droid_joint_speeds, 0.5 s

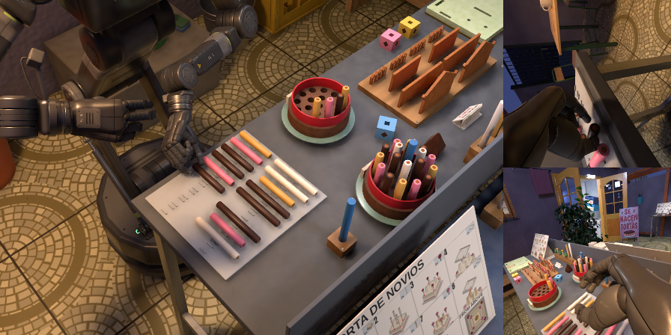R joints 24 64 -4 107 121 -63 5, 410 -248 1157, -15 78 -61, 88 39 28, 24, tips 15 27 124, 23 66 126, 7 66 125, -10 40 66, -21 39 60. L joints 19 10 -69 103 -14 -53 -25, 369 -114 825, 77 8 -63, -7 100 5, 12, tips 15 -28 124, 15 -66 125, 6 -43 74, -10 -41 66, -22 -39 60. Torso joints 354. Base. Camera 1104 -602 1932, -45 42 -79, 68 73 0

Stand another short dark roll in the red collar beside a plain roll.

[0.00, 0.00, 0.00, 0.00, 0.00, 0.00, 0.00, 0.75, 0.000, 0.000, 0.000, 0.000, 0.000, 0.000, 0.000, 0.000, 0.000, 0.000, 0.000, 0.000, 0.000, 0.000, 0.000, 0.00, 0.00, 0.00, -0.01, 0.00, 0.01, 0.00, 0.91, 0.000, 0.000, 0.000, 0.001, 0.010, 0.001, 0.000, 0.000, 0.000, 0.000, 0.000, 0.000, 0.000, 0.000, 0.000, 0.000, 0.000, 0.000, 0.000]
